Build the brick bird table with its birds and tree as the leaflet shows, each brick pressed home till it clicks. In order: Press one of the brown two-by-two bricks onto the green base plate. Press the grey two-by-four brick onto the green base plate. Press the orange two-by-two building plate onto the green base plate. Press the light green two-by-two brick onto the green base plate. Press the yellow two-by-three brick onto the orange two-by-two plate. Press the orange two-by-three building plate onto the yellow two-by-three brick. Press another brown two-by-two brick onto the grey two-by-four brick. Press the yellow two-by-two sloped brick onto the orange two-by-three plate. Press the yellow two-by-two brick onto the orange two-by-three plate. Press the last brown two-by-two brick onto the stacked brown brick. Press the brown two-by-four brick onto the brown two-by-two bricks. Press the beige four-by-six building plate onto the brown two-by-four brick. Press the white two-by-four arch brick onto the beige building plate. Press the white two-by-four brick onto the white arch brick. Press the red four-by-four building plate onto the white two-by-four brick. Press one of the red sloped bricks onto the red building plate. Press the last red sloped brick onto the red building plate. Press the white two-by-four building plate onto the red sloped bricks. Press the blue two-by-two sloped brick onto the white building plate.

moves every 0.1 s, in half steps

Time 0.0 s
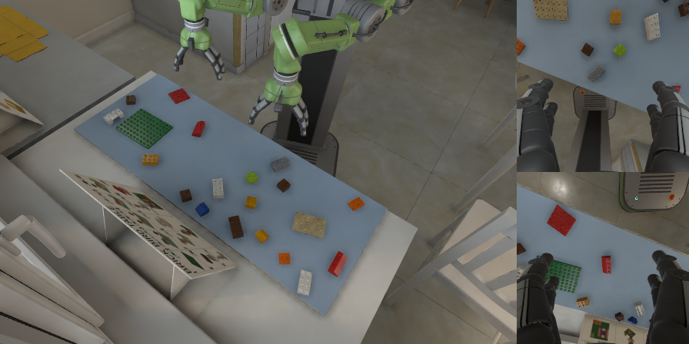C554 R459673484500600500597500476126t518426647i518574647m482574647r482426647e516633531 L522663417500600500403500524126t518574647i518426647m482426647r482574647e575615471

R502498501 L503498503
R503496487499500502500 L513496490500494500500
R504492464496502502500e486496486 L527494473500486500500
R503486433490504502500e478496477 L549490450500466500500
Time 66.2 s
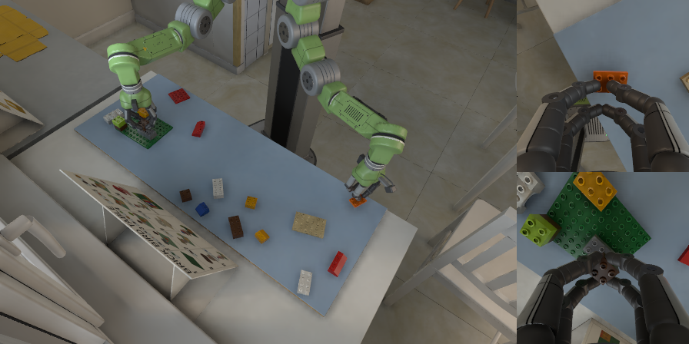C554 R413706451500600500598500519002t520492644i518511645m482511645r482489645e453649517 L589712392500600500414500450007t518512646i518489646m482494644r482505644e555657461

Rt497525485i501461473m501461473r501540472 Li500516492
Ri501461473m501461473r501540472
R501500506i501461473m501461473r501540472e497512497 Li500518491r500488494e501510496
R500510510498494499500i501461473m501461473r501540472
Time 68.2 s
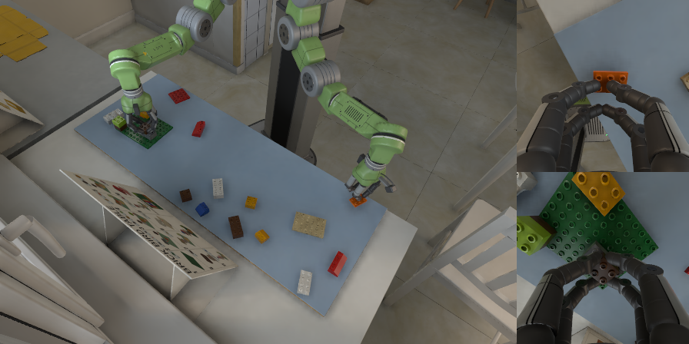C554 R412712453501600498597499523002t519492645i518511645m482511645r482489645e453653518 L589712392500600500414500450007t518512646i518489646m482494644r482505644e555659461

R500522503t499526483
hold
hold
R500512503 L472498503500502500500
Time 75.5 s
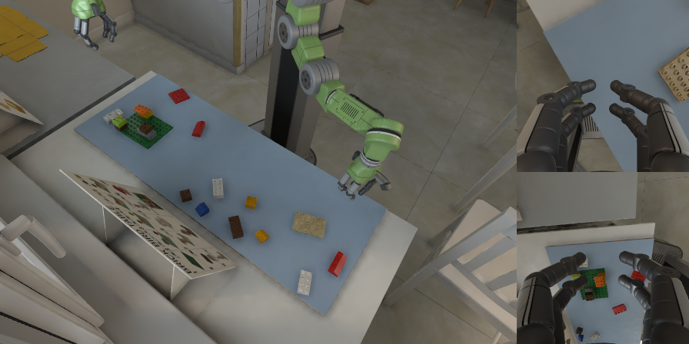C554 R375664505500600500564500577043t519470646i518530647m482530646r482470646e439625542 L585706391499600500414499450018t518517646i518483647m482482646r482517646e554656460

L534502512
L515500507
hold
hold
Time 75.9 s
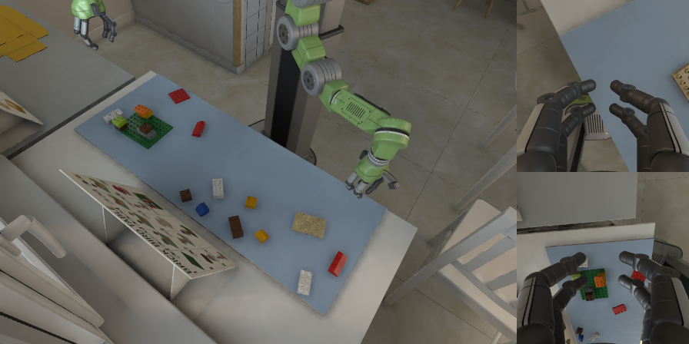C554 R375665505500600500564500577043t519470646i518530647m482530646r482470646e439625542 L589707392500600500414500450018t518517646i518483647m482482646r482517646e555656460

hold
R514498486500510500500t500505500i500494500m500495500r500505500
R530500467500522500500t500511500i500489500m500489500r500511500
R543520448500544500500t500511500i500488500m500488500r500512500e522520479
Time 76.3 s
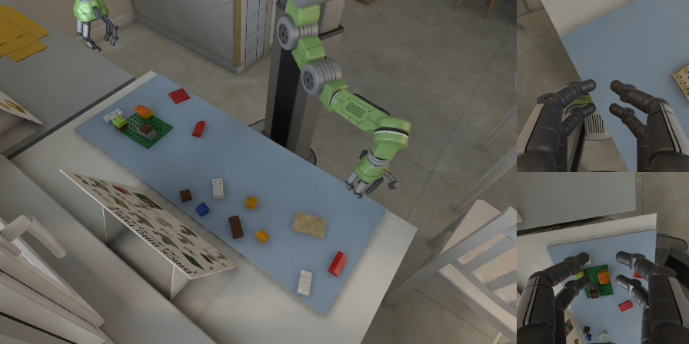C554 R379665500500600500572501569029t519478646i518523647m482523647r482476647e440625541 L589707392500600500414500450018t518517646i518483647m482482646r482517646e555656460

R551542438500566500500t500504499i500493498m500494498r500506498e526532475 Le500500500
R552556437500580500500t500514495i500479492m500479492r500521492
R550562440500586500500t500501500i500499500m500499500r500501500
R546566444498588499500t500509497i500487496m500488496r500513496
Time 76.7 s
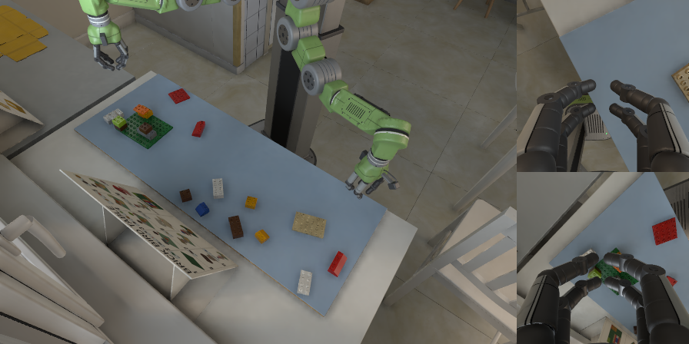C554 R390677486499600501599500517008t519486644i518511644m482511643r482489644e445635535 L589707392500600500414500450018t518517646i518483647m482482646r482517646e555656460

R545568446498590499500t500495503i500508504m500508504r500493504
R546574444498588499500
R547576443499582502500
R542570449499564502500e521542481
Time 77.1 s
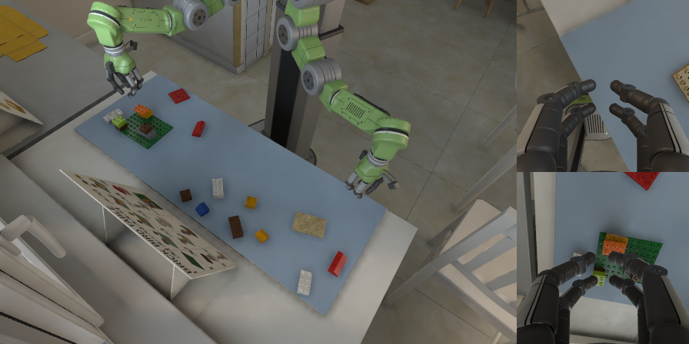C554 R399693474500600501590501457017t519483647i518516646m482517646r482484646e449649529 L589707392500600500414500450018t518517646i518483647m482482646r482517646e555656460

R533554460497540500500
R523536475497518500500
R513522487
hold
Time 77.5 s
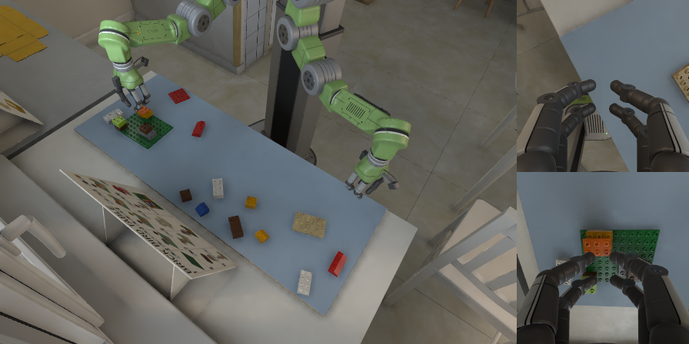C554 R404701469500600501584501446018t519483647i518517647m482517646r482483646e452653527 L589707392500600500414500450018t518517646i518483647m482482646r482517646e555656460

R500500500
hold
hold
R499516504
R499532504498500499500
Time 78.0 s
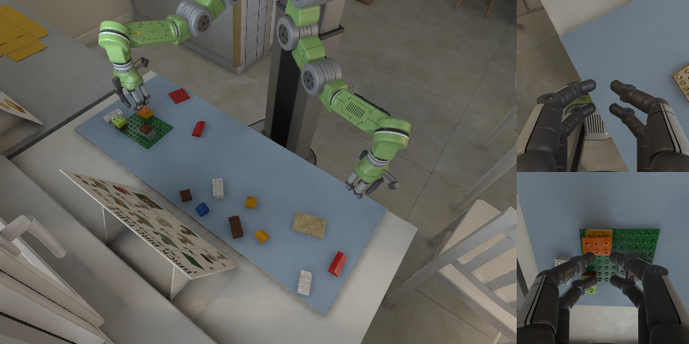C554 R403702469500600500584500446018t519483647i518517647m482517646r482483646e452654527 L589707392500600500414500450018t518517646i518483647m482482646r482517646e555656460

R499536504
R499530504
R502522504
R500512503t500503500i500497500m500498500r500502500
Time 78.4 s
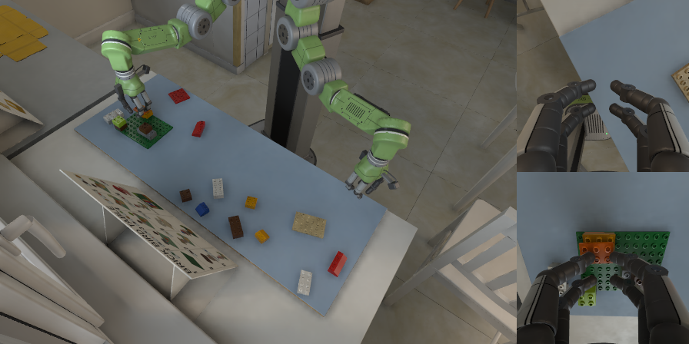C554 R403709469500600500584500446018t519483647i518517647m482517646r482483646e452657528 L589707392500600500414500450018t518517646i518483647m482482646r482517646e555656460

R502506501t500505500i500495500m500496500r500505500
Rt500505500i500495500
Rt500504500i500500499m500496500r500504500
Rt500506497i500490496m500493497r500507497
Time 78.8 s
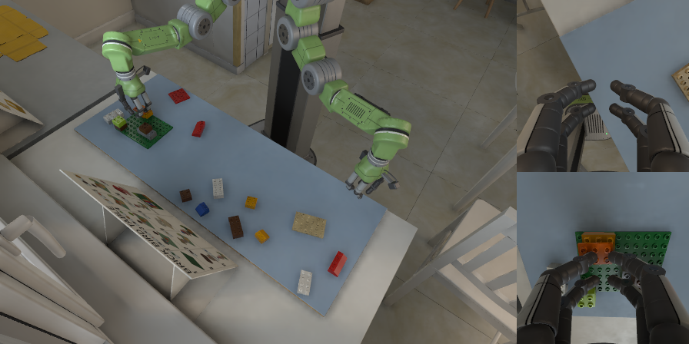C554 R403709469500600500584500446013t519486647i518515647m482514646r482488646e452657528 L589707392500600500414500450018t518517646i518483647m482482646r482517646e555656460

R500504503m500493497
Rt500506498i500489497m500493497r500507497
Rt500506498i500489496m500494498r500506498
Rt500507498i500488496m500495498r500506498
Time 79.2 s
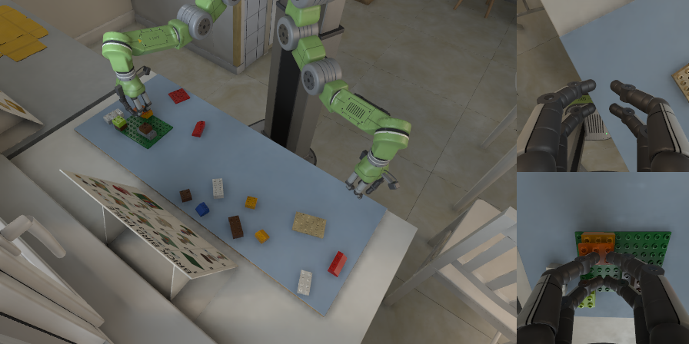C554 R403709469500600500584500446007t519489646i518512646m482507644r482494644e452657528 L589707392500600500414500450018t518517646i518483647m482482646r482517646e555656460

Rt500508497i500487495m500494498r500506498
Ri500485494m500493497r500507497
R500496503t500509496i500484493m500492496r500508496
R500492503t500510496i500483493m500491496r500509496
R500484503t500511495i500482492m500489495r500511495
R501480506t500512494i500481491
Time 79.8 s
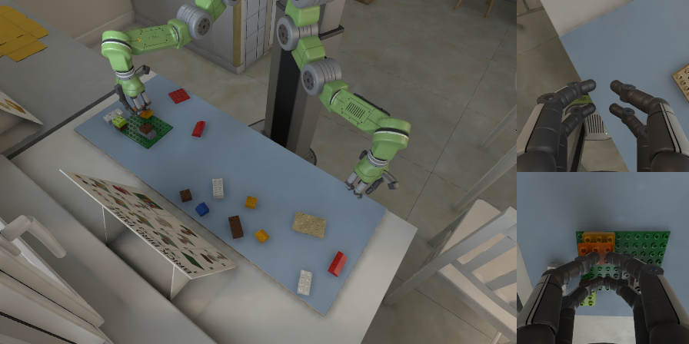C554 R403708469500600500584499446007t519489646i518512646m482506643r482495644e452657528 L589707392500600500414500450018t518517646i518483647m482482646r482517646e555656460

R495482509500502500500t500511495i500483492m500490496r500510495
R491486511502506501500i500484493m500491496r500508496
R488488511t500510495i500485493m500492496
R491492511t500509496m500493497r500507497
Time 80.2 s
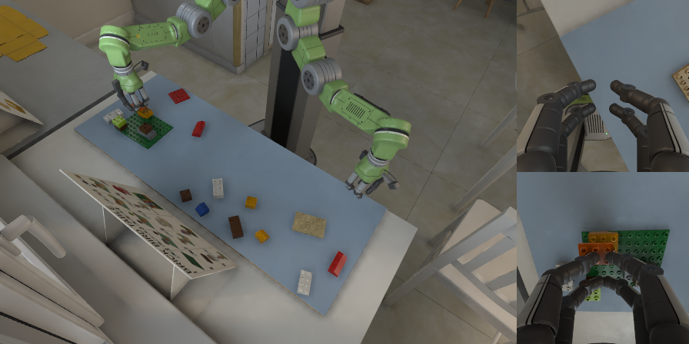C554 R402705471500600500583500444007t519489646i518512646m482506644r482495644e451656528 L589707392500600500414500450018t518517646i518483647m482482646r482517646e555656460

R495496509i500486494
Rr500506497
Rm500494497
hold
hold
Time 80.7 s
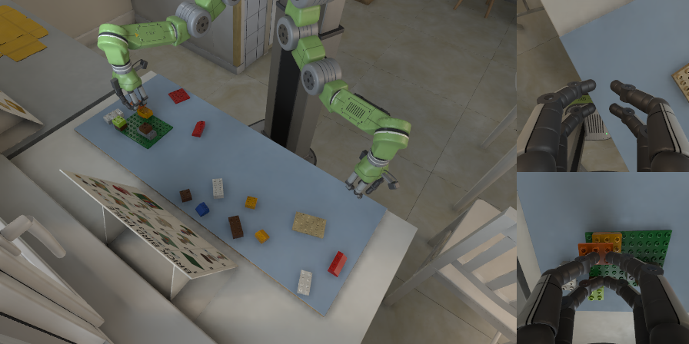C554 R401704471500600500583501444007t519489646i518512646m482507644r482495644e451655529 L589707392500600500414500450018t518517646i518483647m482482646r482517646e555656460

R505510507500498500500
R508520512
R510520510
R503514505
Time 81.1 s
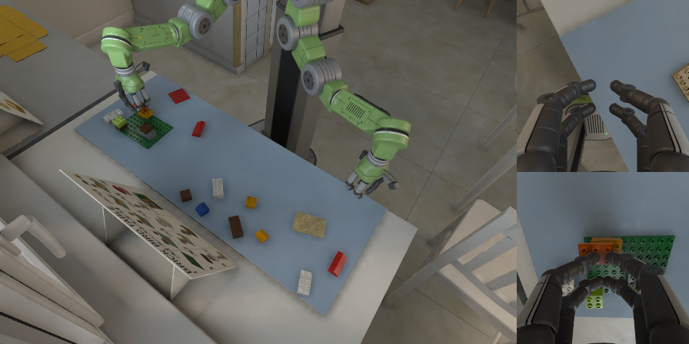C554 R402708473500600501583501445007t519489646i518512646m482507644r482495644e452658530 L589707392500600500414500450018t518517646i518483647m482482646r482517646e555656460

R500510503
R500508503
hold
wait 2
R500508503
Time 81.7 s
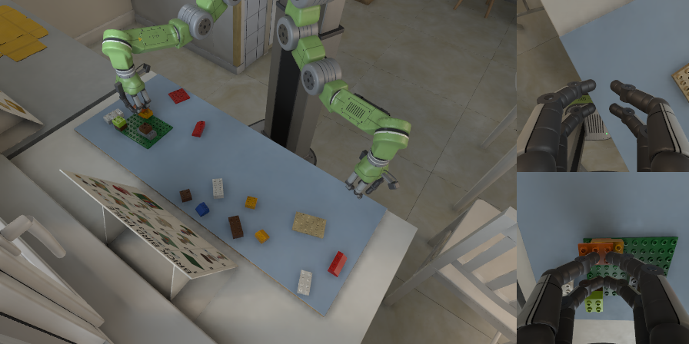C554 R402709473500600501583501445007t519489646i518512646m482507644r482495644e452658530 L589707392500600500414500450018t518517646i518483647m482482646r482517646e555656460

R500516503
R500520503
R500522503i500485494m500493497r500507497
R500520503t500510496i500485493m500492496r500508496
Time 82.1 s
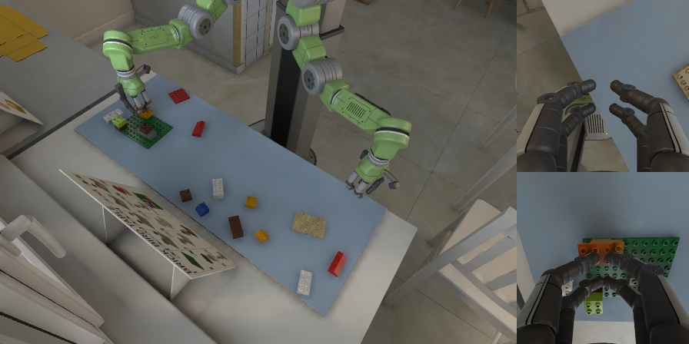C554 R402710473500600501583501445007t519488646i518511646m482507644r482495644e452658530 L589707392500600500414500450018t518517646i518483647m482482646r482517646e555656460

R500520503t500511495i500483492m500490495r500510495
Rt500512495i500482492m500489495r500511495
Rt500513494i500481491m500488494r500512494
Rt500515493i500478489m500485492r500515492 L494498501500498500500t500504500i500497500m500497500r500503500
R500510503 L473496501500490500500t500507500i500493500m500494500r500507500
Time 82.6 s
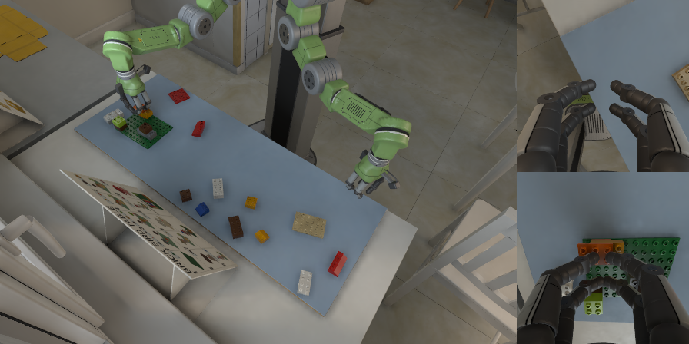C554 R402710473500600501583501445007t519488646i518511646m482506643r482495644e452658530 L589707392500600500414500449019t518518646i518483647m482482646r482518646e555656460

R500502503 L445492501500480500500
R500500503497500500500t500510496i500484493m500491496r500508496 L411488504500458500500
R500498503t500501499i500497498m500503501r500496500 L388484507500436500500
Rt500494501i500506501m500511503r500488503 L374480508500418500500
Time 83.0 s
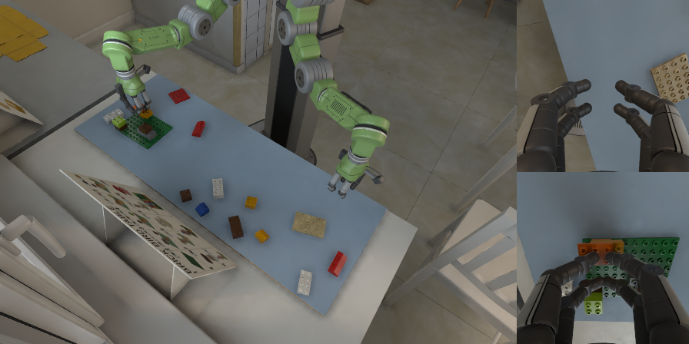C554 R402710473500600500584500445007t519488646i518512646m482506644r482494644e452659530 L572705392500600499432500426031t518524646i518476647m482477646r482524646e549658464

R500498503t500493501i500507501m500512503r500488503 L370478507502408501500
Rt500492501i500508501 L367478507500402503500
R500496503i500504501 L367478507499402502500e471496504
R500490503e500494500 L366480509502406501500e470484501
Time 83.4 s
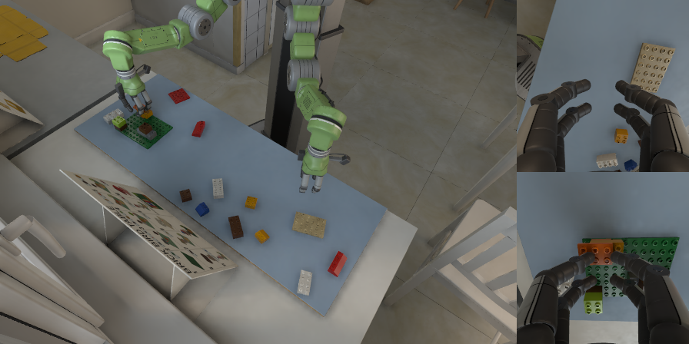C554 R402710473500600500584500445020t519482646i518519647m482518646r482483647e452658530 L544700393501600499495499400032t518524646i518476647m482476646r482524646e542660467

R500482503t500499501e495500496 L367484507500416503500e471482494
R502470504t500501500i500499500e494496495 L386498507500440503500e474498491
R503456500500496500500t500498500i500503500m500504500r500496500e494484492 L410506506500466503500e476508488
R508456491500474500500t500492500i500509500m500509500r500490500e497488495 L442510504500486503500e485510490
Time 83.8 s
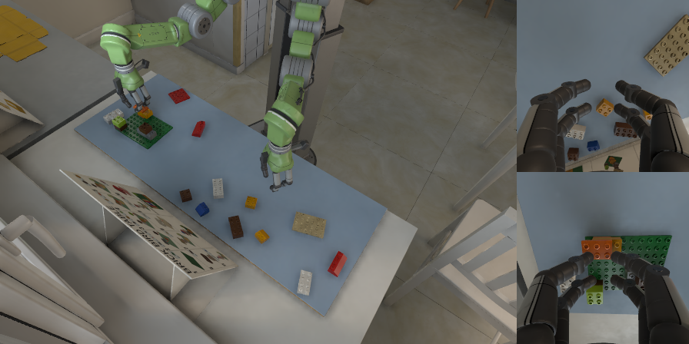C554 R402704473499600500584500446022t519481646i518519647m482519646r482482647e452657530 L520699394501600500540500408032t518524646i518476647m482476646r482524646e536659465

R514464480500450500500t500489500i500511500m500511500r500488500 L469510503
R517472473501428498500 L487504503
R520476470501414498500
R520480470500406500500
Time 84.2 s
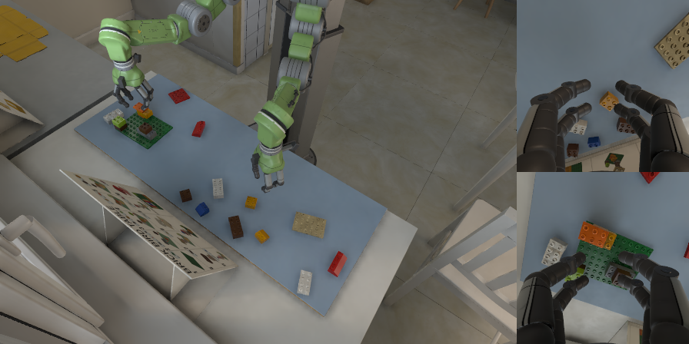C554 R405698467500600500600500491043t519470647i518529647m482529647r482471647e452653526 L516701394500600500541500409032t518524646i518476647m482476646r482524646e535660465

R519484471500404500500
R519488471498406499500
R517490473498406499500
R517490473500406500500
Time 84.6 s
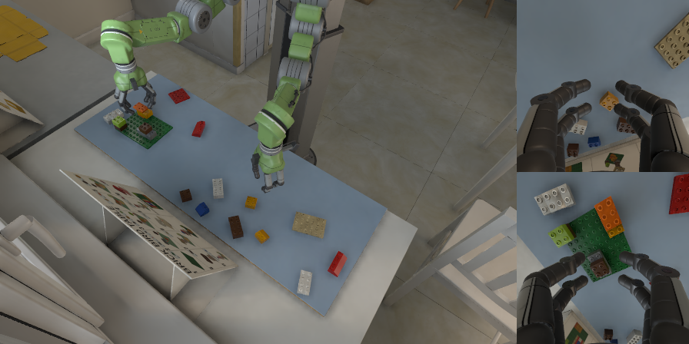C554 R409695461501600500582499558044t519470647i518530647m482530647r482470647e453647522 L516701394500600500541500409032t518524646i518476647m482476646r482524646e535660465

R517492473499406502500
R519494471498406499500
R520496470500406500500
R520498467499406502500
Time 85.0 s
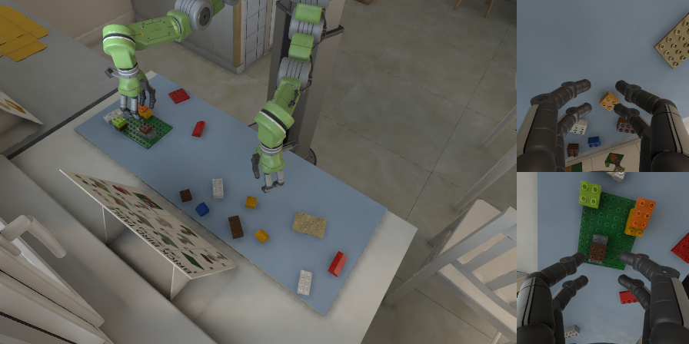C554 R413694454501600501526499597044t519470647i518530647m482530647r482470647e454642518 L516701394500600500541500409032t518524646i518476647m482476646r482524646e535660465

R522502467499408502500
R520506470498424499500e504468480 Le498502499
R517512473498442499500
R512512479499468502500
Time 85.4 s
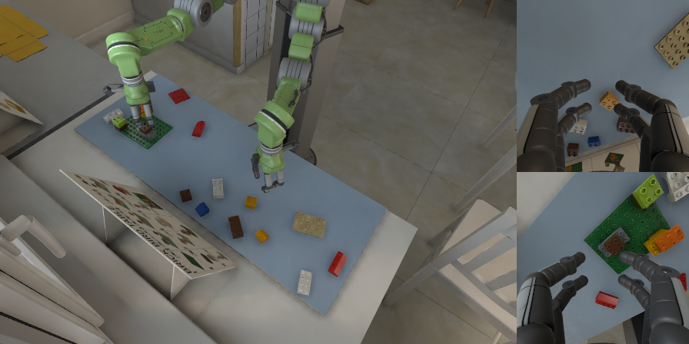C554 R417696447501600501469499595044t519470647i518530647m482530647r482470647e455637514 L516701393500600500541500409032t518524646i518476647m482476646r482524646e535660465

R510514488499488502500 L500500503
R507506495
hold
R500498503
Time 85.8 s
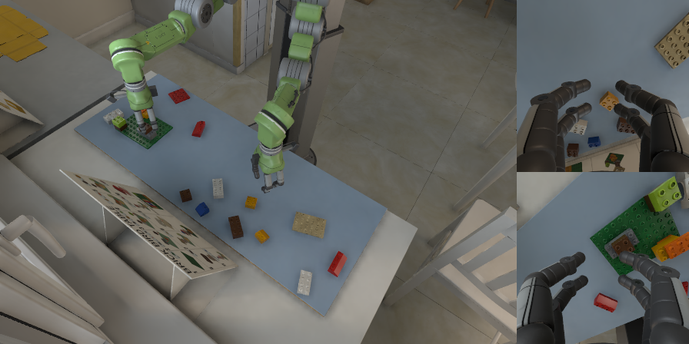C554 R419698445500600500464499593044t519470647i518530647m482530647r482470647e456637512 L516701394500600500541500409032t518524646i518476647m482476646r482524646e535660465

hold
hold
B500505503
B499513508
L503500500500498500500 B498522513
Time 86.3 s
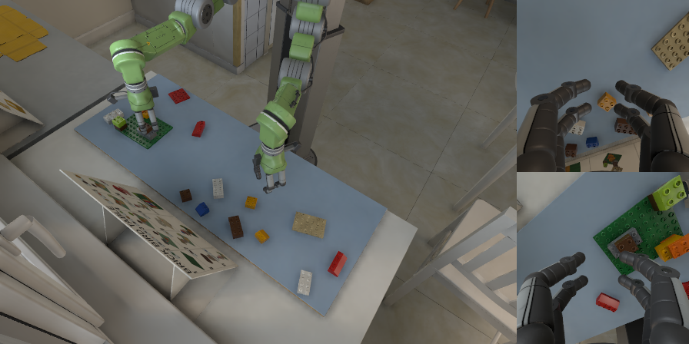C554 R420698442500600500463500593044t519470647i518530647m482530647r482470647e457637510 L518700392500600500542500409032t518524646i518476647m482476646r482524646e538660463

B497530519
B496538524
B495545528
B494551531
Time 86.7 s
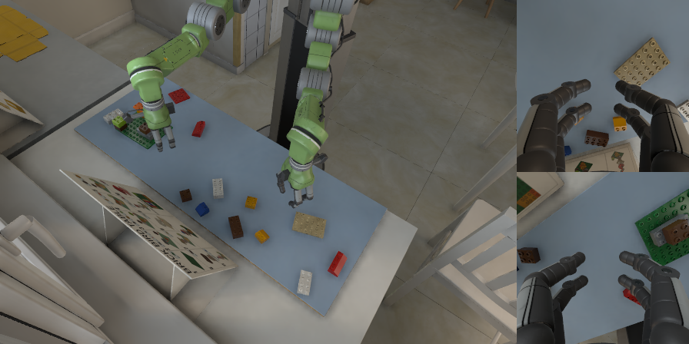C554 R438698423500600500457500590044t519470647i518530647m482530647r482470647e469637493 L538701380500600500549500413032t518524646i518476647m482476646r482524646e553660452

B494555534
B493558536
B493559537
B493560537
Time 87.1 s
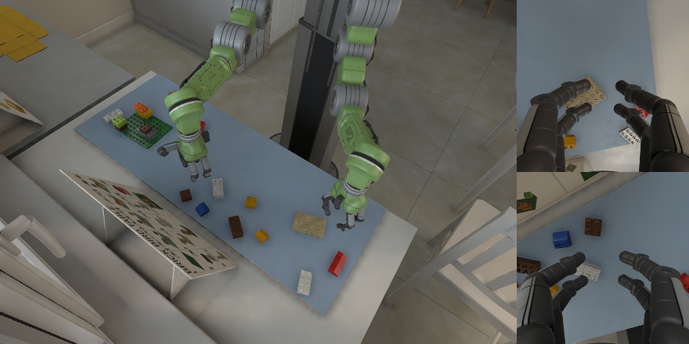C554 R467698396500600500448500585044t519470647i518530647m482530647r482470647e491637469 L571701363500600500557500418032t518524646i518476647m482476646r482524646e578660437

B494558536
B494555534
B494551532
B495546529
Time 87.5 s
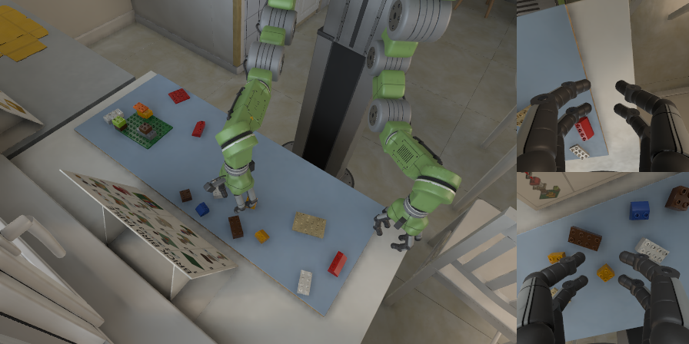C554 R498698372500600501439499580044t519470647i518530647m482530647r482470647e514637448 L605701350500600500565500424032t518524646i518476647m482476646r482524646e604660424

L499496504 B496538525
B497530519
B497522514
B499514508
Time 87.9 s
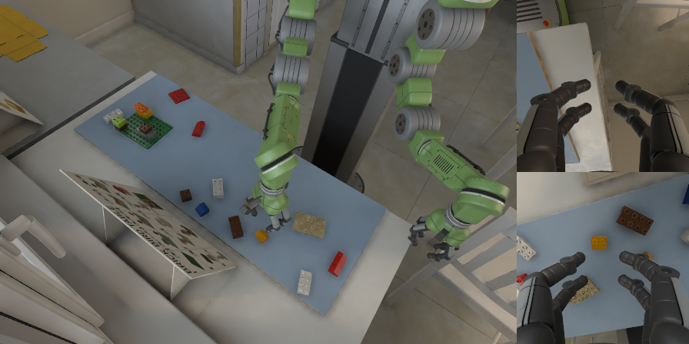C554 R517698360499600501435499576044t519470647i518530647m482530647r482470647e528637436 L626701344500600500570500429032t518524646i518476647m482476646r482524646e620660418

hold
hold
hold
hold
